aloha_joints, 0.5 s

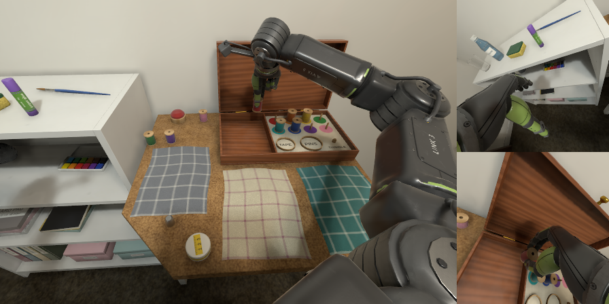R joints 96 64 -79 97 -122 95 -110, 529 -419 118, 1 0 -100, 73 -68 0, 23, tips 16 28 124, 24 66 125, 6 66 125, -10 43 56, -22 42 51. L joints 91 53 -57 107 71 -98 46, 499 250 185, 0 0 -100, -100 0 0, 96, tips 15 12 123, 21 -106 124, 4 -106 125, -13 -107 122, -28 -104 102. Torso joints 233. Base. Head -31 43. Camera 92 -44 427, 62 -38 -68, -52 -85 0
[1.585, 0.929, -0.999, 1.868, 1.236, -1.712, 0.810, 1.00, 0.015, 0.012, 0.123, 0.021, -0.106, 0.124, 0.004, -0.106, 0.125, -0.013, -0.107, 0.122, -0.028, -0.104, 0.102, 1.675, 1.121, -1.375, 1.689, -2.121, 1.652, -1.921, 0.24, 0.016, 0.028, 0.124, 0.024, 0.066, 0.125, 0.006, 0.066, 0.125, -0.010, 0.043, 0.056, -0.022, 0.042, 0.051, 0.233, 0.000, 0.000, 0.000, -0.547, 0.753]

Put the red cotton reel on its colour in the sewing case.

[1.584, 0.929, -1.000, 1.869, 1.235, -1.712, 0.810, 1.00, 0.015, 0.012, 0.123, 0.021, -0.106, 0.124, 0.004, -0.106, 0.125, -0.013, -0.107, 0.122, -0.028, -0.104, 0.102, 1.687, 1.180, -1.408, 1.608, -2.169, 1.719, -1.811, 0.09, 0.017, 0.044, 0.119, 0.023, 0.057, 0.123, 0.006, 0.058, 0.122, -0.010, 0.043, 0.056, -0.022, 0.042, 0.051, 0.233, 0.000, 0.000, 0.000, -0.547, 0.753]
